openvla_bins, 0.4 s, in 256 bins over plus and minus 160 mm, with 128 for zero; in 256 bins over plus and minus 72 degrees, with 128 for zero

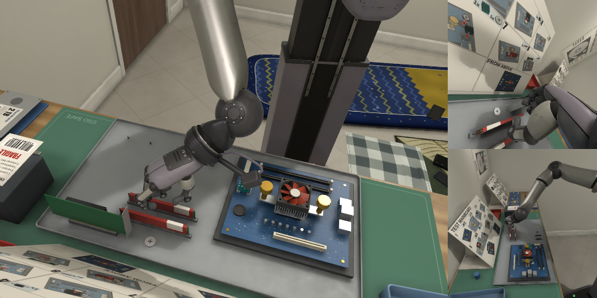R -99 94 550, -22 72 66, -90 10 -42, 15, tips 14 21 90, 14 59 91, 5 37 62, -8 34 55. Base. Camera 1361, 6 -69 -73

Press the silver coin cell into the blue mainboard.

114 150 140 150 141 134 47 128 128 128 128 128 128 128 128 128 128 128 128 128 128 128
